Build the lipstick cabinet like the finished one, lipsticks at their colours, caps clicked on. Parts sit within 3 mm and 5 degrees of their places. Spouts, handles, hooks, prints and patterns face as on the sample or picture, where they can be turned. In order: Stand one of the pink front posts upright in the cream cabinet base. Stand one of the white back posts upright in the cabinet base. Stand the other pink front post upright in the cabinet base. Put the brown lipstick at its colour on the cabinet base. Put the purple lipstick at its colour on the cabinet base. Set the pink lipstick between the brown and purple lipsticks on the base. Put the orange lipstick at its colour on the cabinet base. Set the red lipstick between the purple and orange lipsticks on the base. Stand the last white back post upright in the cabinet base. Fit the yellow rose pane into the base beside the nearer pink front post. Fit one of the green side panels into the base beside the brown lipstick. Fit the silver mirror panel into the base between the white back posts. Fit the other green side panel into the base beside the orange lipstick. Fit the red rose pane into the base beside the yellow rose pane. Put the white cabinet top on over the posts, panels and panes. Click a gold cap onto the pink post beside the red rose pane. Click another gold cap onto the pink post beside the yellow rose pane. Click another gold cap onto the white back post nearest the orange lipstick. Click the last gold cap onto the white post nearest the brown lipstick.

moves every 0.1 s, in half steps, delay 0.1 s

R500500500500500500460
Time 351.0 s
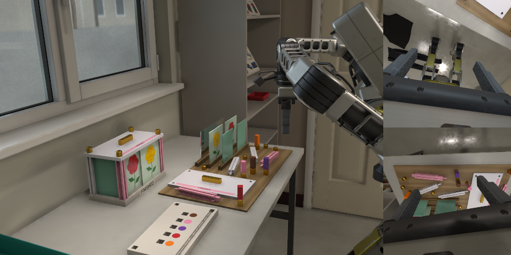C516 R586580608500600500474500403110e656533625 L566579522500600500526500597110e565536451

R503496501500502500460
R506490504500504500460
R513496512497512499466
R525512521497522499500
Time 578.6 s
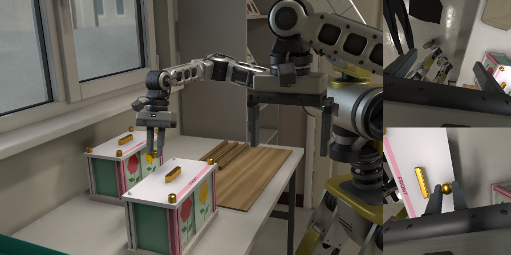C516 R465593508491597477408500538020e517539576 L538554405500600500414501551110e598528377

R458488403
R456498403501502502500
R457512407501502502500
R467536427
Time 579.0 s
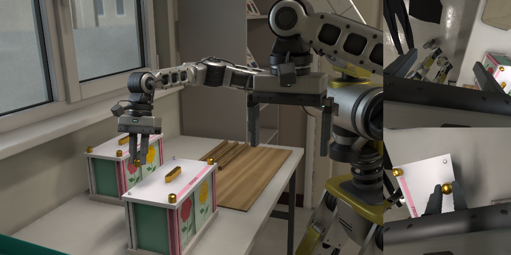C516 R456592487491597477408501540020e512541550 L538554405500600500414500551110e598528377

R478552451
R487548477
R495534493
R498518501
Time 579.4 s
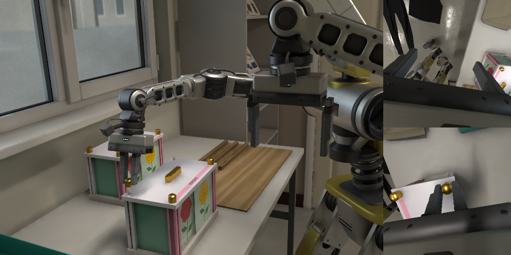C516 R453602480490597476408500540020e512548541 L538554405500600500414500551110e598528377

hold
hold
hold
R499506503500502500500
R499512504
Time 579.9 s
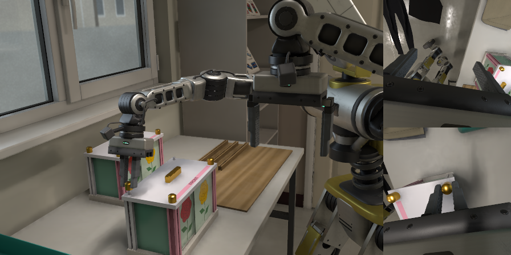C516 R453603480490597476408500540020e512548541 L538554405500600500414500551110e598528377

R499516504
R499512503
R500506500
R500502500
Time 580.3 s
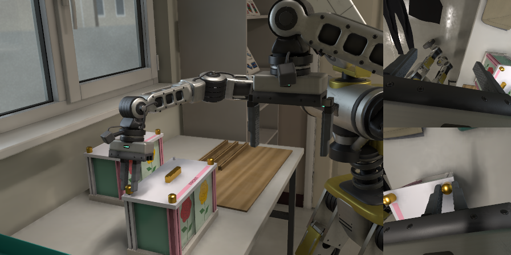C516 R453606480490597477409500541020e512549542 L538554405500600500414500551110e598528377

hold
hold
R500508500
R500516500
R500522500
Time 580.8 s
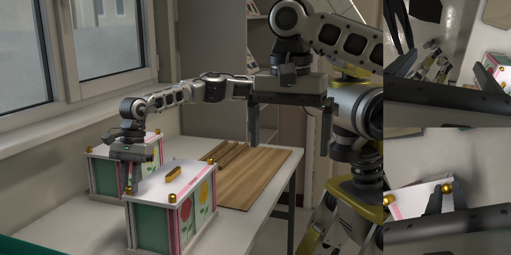C516 R453607480489597476409500541020e512550542 L538554405500600500414500551110e598528377

R500526500502500499500
R500528500
hold
R501522502
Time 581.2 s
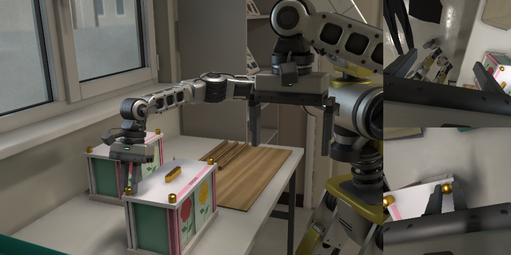C516 R452607480488596476409499541020e512550542 L538554405500600500414500551110e598528377

R501518502
R501512502
R501508502
hold
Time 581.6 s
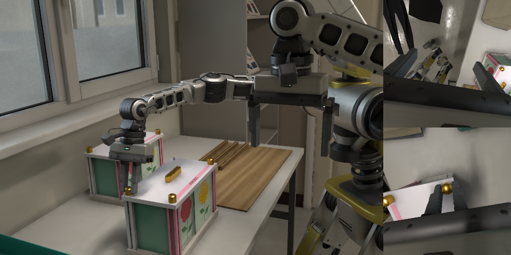C516 R452607480489597476409500541020e512550541 L538554405500600500414500551110e598528377

hold
R501502502500500500500
R501498502
R500498500
hold
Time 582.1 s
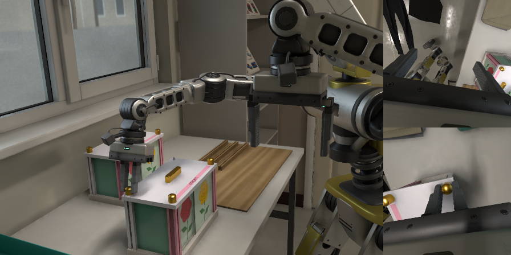C516 R452607480489597476409500541020e512550542 L538554405500600500414500551110e598528377

hold
hold
hold
R500500500500500500510
hold
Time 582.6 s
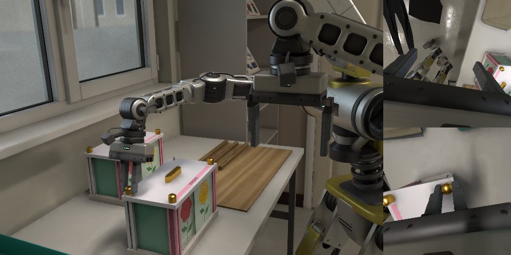C516 R452606480489597476409500541031e512550542 L538554405500600500414500551110e598528377

hold
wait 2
R502492499
R503482501
R501476502
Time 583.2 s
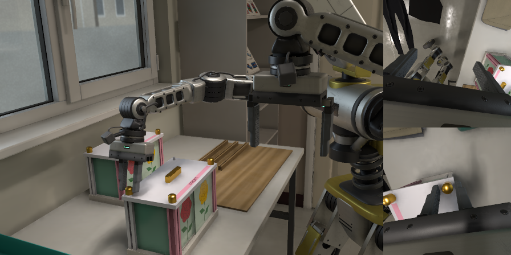C516 R453605480489597476409500541030e512549542 L538554405500600500414500551110e598528377

R500478500
R500488500
hold
hold
